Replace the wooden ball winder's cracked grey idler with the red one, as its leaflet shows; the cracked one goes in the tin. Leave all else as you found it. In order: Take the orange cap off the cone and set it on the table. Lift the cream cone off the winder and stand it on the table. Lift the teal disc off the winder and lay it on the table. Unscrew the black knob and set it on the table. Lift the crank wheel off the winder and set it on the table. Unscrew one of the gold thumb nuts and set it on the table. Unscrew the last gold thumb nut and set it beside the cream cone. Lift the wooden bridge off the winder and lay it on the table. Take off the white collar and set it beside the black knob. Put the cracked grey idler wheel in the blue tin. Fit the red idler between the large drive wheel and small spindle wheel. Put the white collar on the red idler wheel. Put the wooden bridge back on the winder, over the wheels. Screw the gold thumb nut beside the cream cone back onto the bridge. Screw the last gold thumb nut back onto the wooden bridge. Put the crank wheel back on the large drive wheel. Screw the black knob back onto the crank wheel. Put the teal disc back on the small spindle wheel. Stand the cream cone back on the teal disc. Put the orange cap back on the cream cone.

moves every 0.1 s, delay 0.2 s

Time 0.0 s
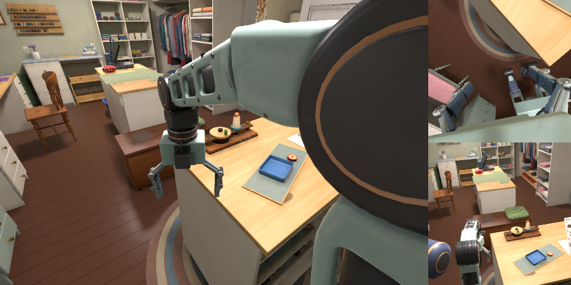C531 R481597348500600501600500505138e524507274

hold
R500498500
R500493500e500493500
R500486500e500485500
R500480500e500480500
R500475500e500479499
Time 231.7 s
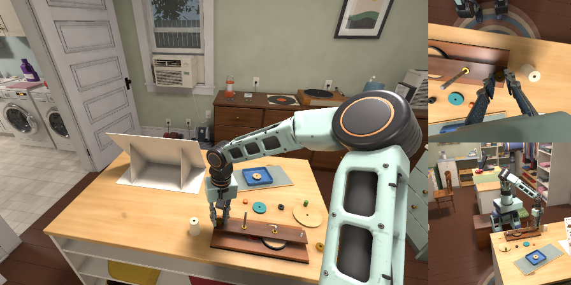C531 R504650370500600500403500477025e559534320

hold
hold
hold
R501500500500512500500
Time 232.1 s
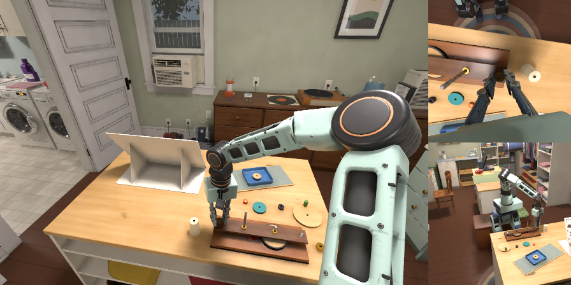C531 R504650371500600500403500477025e559534320

R501500500500526500500
R501501500500539500500
R501501500500550499500
R501501500500555499500
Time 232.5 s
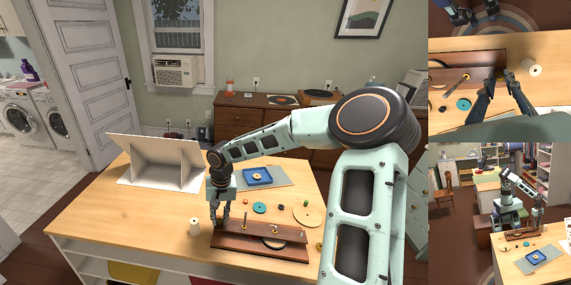C531 R504650371500600500400500503025e557533319

R501501500500556499500
R501501500499556499500
R501501500499556499500
R501501500499556499500e483494496
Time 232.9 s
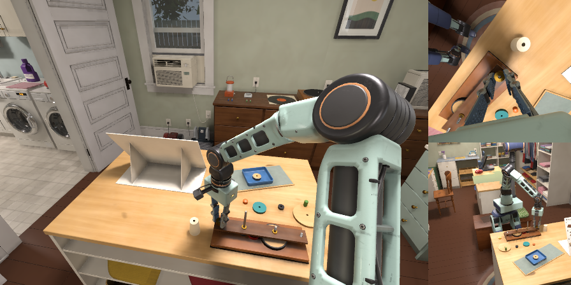C531 R504650371500600501435499576025e549527316

R501501500499557499500
R501501500499556499500
R502501500499557499500
R502501501499556499500
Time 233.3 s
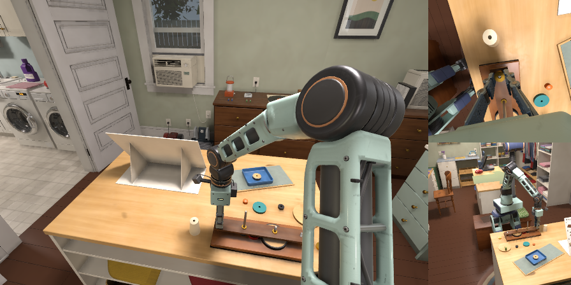C531 R504650370500600501526499596024e539523313

R502501501499556499500
R502501501499556499500
R502501501500555499500
R502501501500556499500e487498498
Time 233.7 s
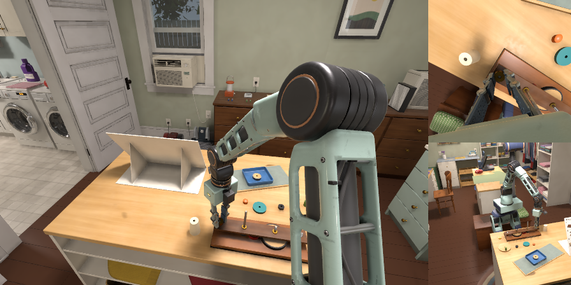C531 R504650370500600501585500553024e533522312

R502501501500557499500
R503501501500555499500
R503501501499556499500
R503501501499556499500
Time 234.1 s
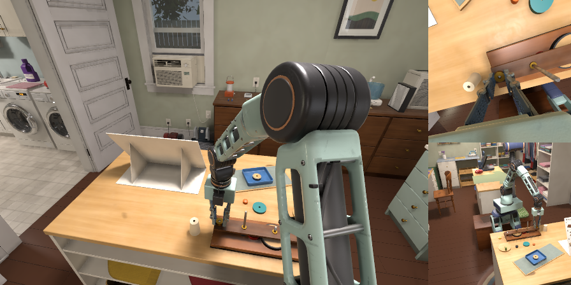C531 R503650370499600501592501460024e526521310

R503501501500555498500
R503501501500557498500
R503501501500556499500
R504501501500556499500
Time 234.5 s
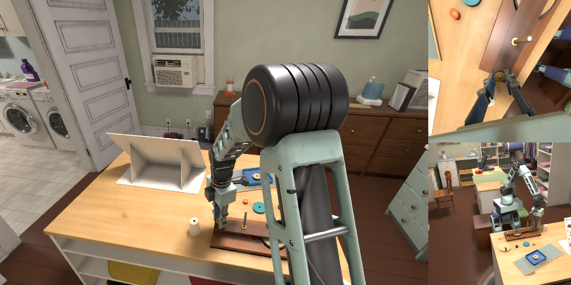C531 R503650370499600501540501408024e521521308

R504501501500553499500
R504501501499539499500
R504501501499525499513
R504501501500512499500
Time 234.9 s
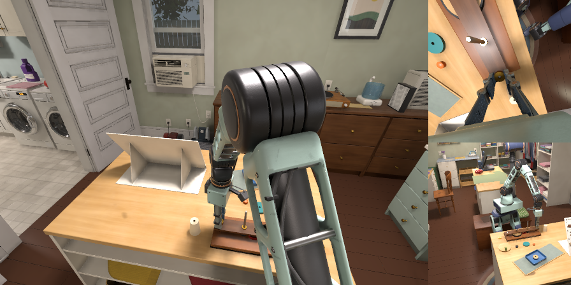C531 R503650370499600501457500410024e513521307

R503500501500503499500
hold
R499501500500498499500
R499501500500488499500e506500502
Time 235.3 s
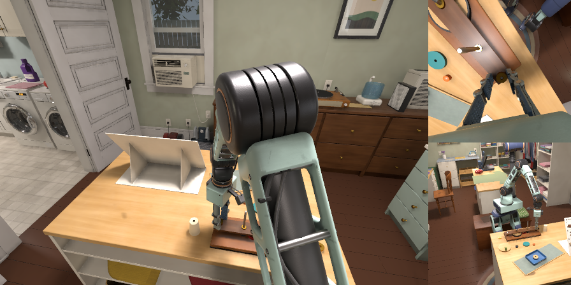C531 R504651370500600501447500415038e512521306

R499500500499476500500
R500499500499463500500
R500500500500452500500
R500500500500449501500
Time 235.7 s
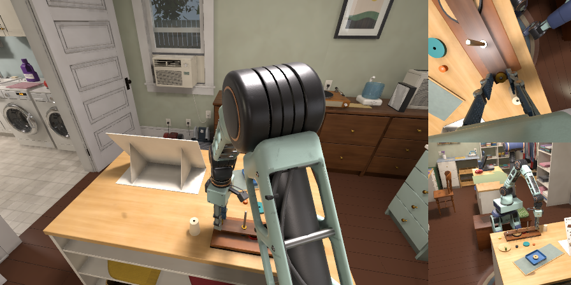C531 R504651371501600500471500404038e514521307

R500500500499448501500
R499500500500448500500
R499501500500448500500
R500500499500448501500
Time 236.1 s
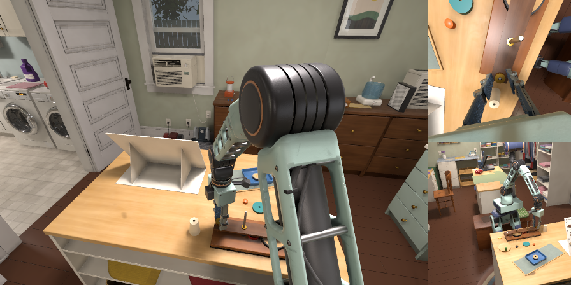C531 R504651371501600500546500411038e519521308

R500500500499448501500
R500500500499448500500
R499500500500449500500
R500500500500449501500
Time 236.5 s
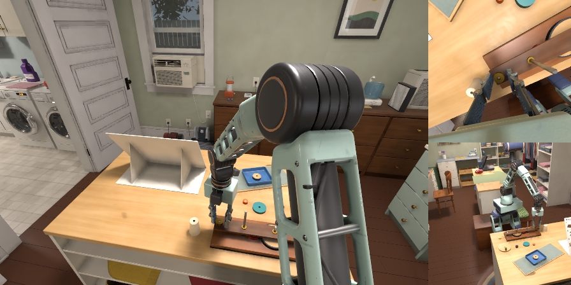C531 R504651370501600500598499482038e527521310

R500500499500448501500
R500500500500449500500
R499500500500448500500
R500500500500449500500
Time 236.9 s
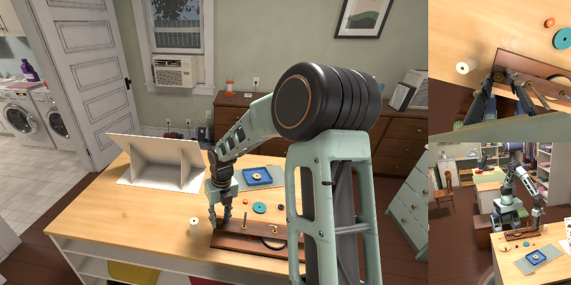C531 R504651370500600500588500548038e531522311

R500500500500449500500
R500500500500448500500
R500500500500450501500e519507506
R500500500500463501500
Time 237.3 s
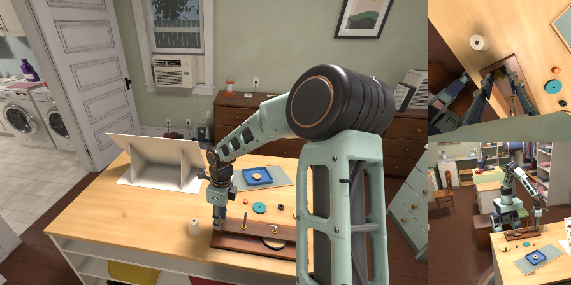C531 R504651370501600501527499596038e537523313

R500500500500477500476
R499500500500489500500
hold
R500500500
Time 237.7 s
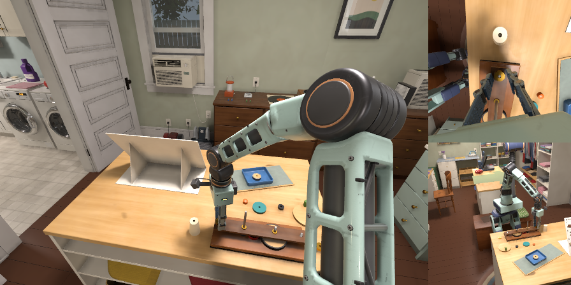C531 R504651371500600501478500598035e543525315

hold
hold
hold
hold
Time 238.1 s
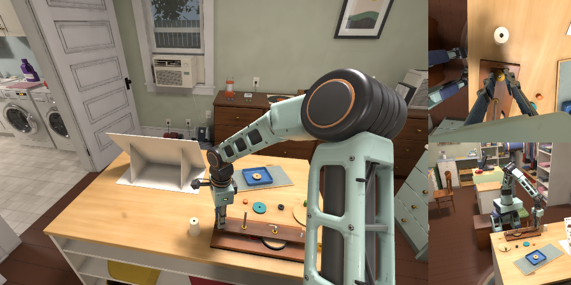C531 R504651371500600501477500597025e544525315

R500500500500512500500
R500500500500525500500
R500500500500536500500
R500500500500544499500
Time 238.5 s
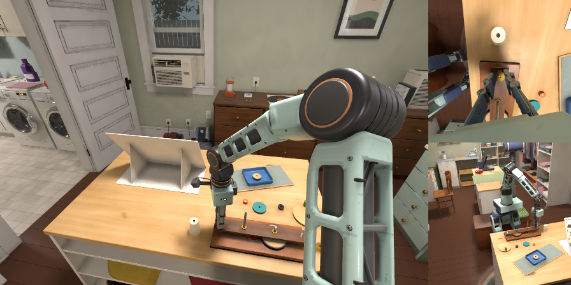C531 R504651370500600501495499600024e542525314

R500500501500547499500
R500500501500548500500
R501500501500549500500
R501500502500548499500
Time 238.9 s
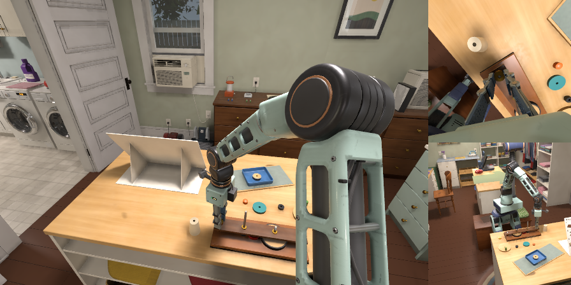C531 R504651370500600501553499585024e537523313

R501500502500548499500
R501500502500547499500e490499498
R502500502500548499500
R502500502500547499500
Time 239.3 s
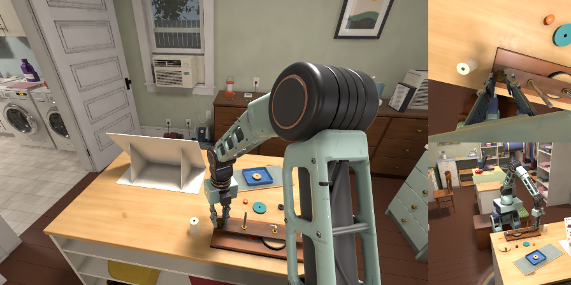C531 R504651370500600500596500528024e531522311

R503500502500538499500
R503500502500530499500
R503500502500525499500
R503500502500524499500
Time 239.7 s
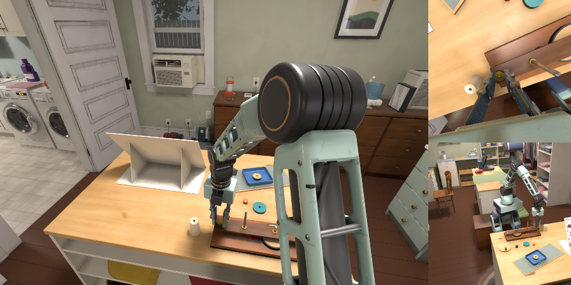C531 R503651370500600500594500465024e526521310

R503500502500523499500
R504500502500524499500
R504500502500523499500
R504500502500523499500
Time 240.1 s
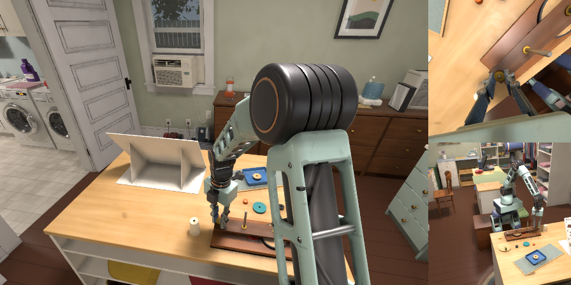C531 R503651370499600500575501434024e523521309

R504500502500524499500
R504500502500523498500
R504500502500517499500
R500500500500496500500
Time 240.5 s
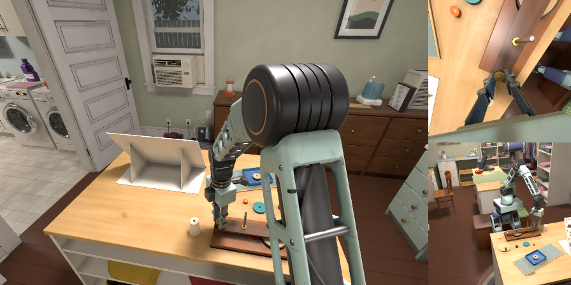C531 R503651370500600500545500411024e520521309

hold
hold
hold
hold
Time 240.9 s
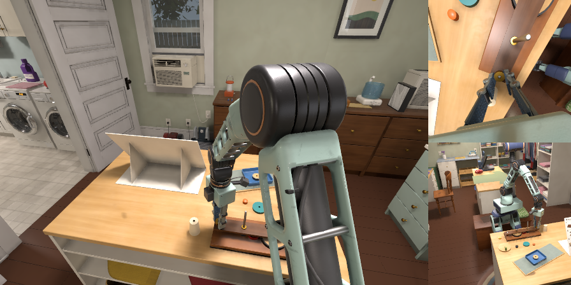C531 R503651370499600500547501412024e520521308

R500500500500498500513
hold
hold
hold
hold
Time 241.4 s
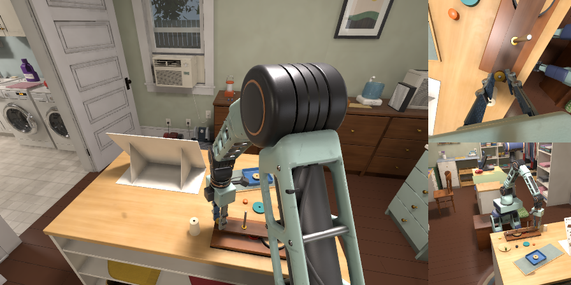C531 R503651370499600500548501412036e520521308

hold
R500490500
R501479500
R505465499500497500500
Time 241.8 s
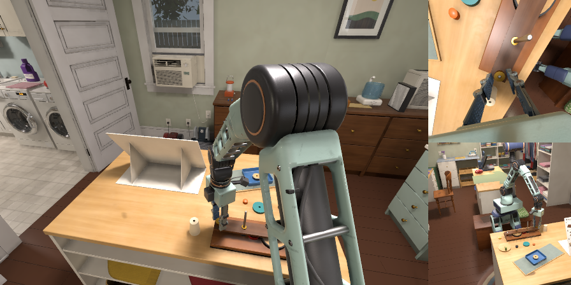C531 R503650370499600500549500413038e520521308

R512457498500493500500
R525459496500486500500
R537467494499480500500
R545479493499475500500
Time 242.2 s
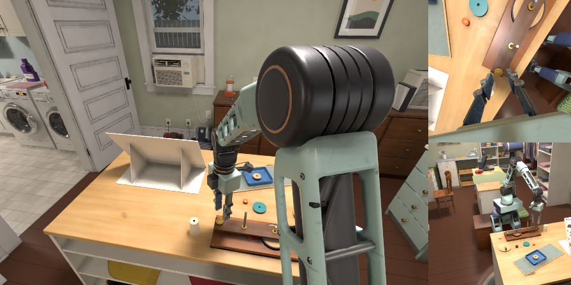C531 R507634369499600501556501417038e523516300

R549489492500472500500
R550497492500472500500
R552502491500471499500
R553507491500470499500
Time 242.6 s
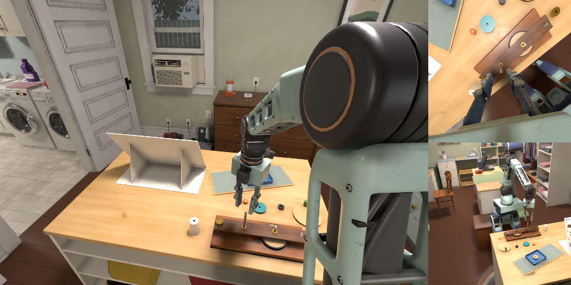C531 R527626366499600501583501444038e531511291

R552511491500471499500
R550514492500472500500
R549516492500472500500
R549518491500471499500
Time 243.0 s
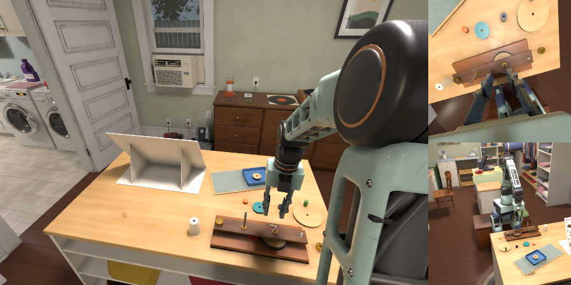C531 R550630363499600501599501485038e537511290

R548520491500472499500
R547523492500473499500
R546525493501474499500
R543528493501476499500
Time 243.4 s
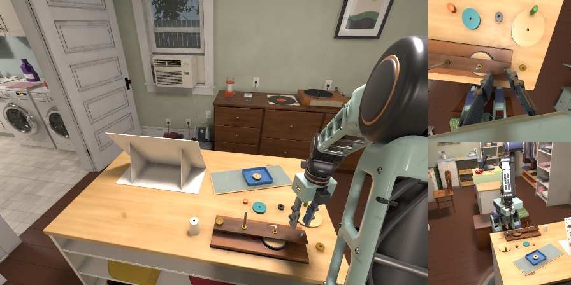C531 R572638359499600500596501527038e546514294

R538529493500479499500
R526527495500485499500
R515523498501491499500
R506516499
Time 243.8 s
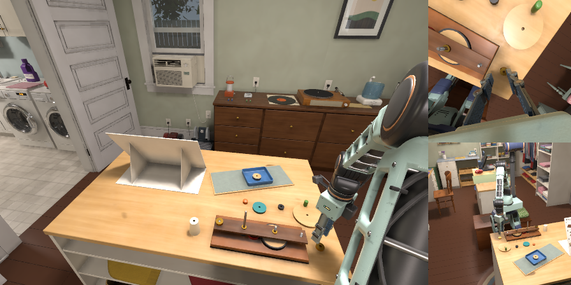C531 R590651356499600500582501558038e558520300

R501510499500499500500
R499505500
R500503500
R500502500
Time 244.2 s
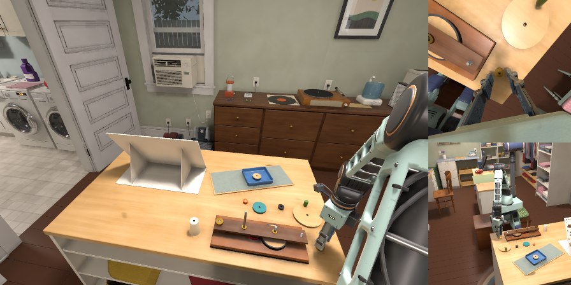C531 R592657355499600500578501562038e563523303

hold
hold
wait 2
R499505499
R499511499
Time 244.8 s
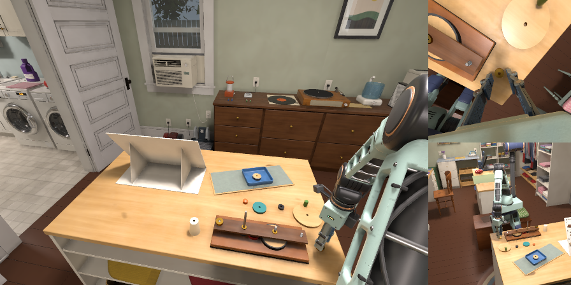C531 R592658356500600500578500562038e564524303

R500512500
R500510500
R500507500
R500505500
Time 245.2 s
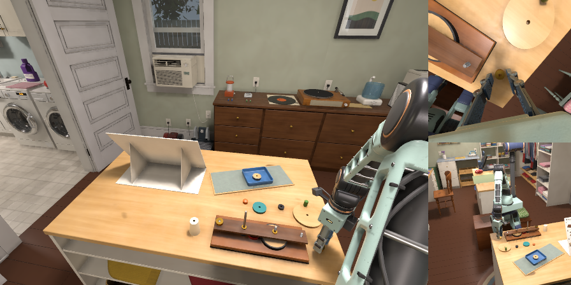C531 R592661355499600500578500562038e565525305

R500503500
R500502500
hold
hold
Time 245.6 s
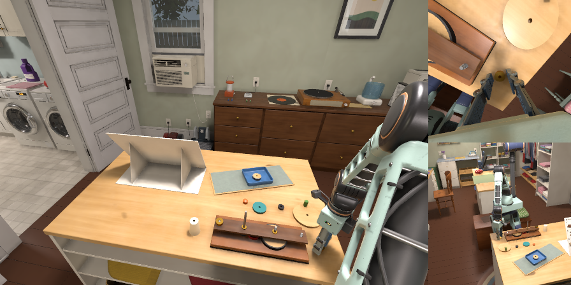C531 R592664355500600500578500562038e565526307

R500500500500500500476
hold
hold
hold
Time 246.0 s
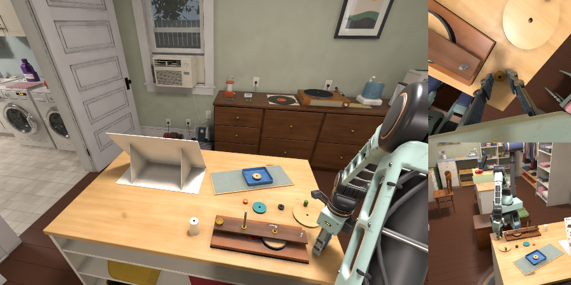C531 R592664355500600500578500562035e566527307

hold
hold
hold
hold
